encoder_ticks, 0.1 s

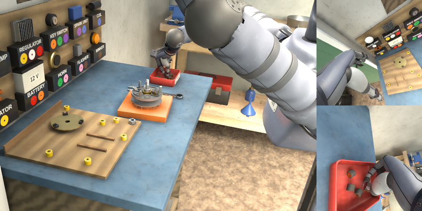R joints 110 69 -124 107 53 -85 80, 496 -479 24, -22 -22 -95, 72 -70 -1, 3, tips 16 33 124, 16 57 125, 6 45 63, -10 43 56, -22 42 51. L joints 125 20 -75 65 -100 104 -132, 579 119 443, 0 0 -100, -100 -9 0, 96, tips 15 12 123, 21 -106 124, 4 -106 125, -13 -107 122, -28 -104 102. Torso joints 604. Base. Camera 331 877 570, 12 -88 -46, -98 -17 6
3305,2836,636,3261,2654,1083,2963,3,16,33,124,16,57,125,6,45,63,-10,43,56,-22,42,51,3472,2281,1189,2793,916,3232,543,96,15,12,123,21,-106,124,4,-106,125,-13,-107,122,-28,-104,102,604,0,0,2048

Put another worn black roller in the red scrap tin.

3302,2838,636,3263,2649,1085,2968,0,16,37,123,16,53,124,6,44,65,-10,43,58,-21,41,52,3472,2281,1189,2794,916,3232,543,96,15,12,123,21,-106,124,4,-106,125,-13,-107,122,-28,-104,102,604,0,0,2048
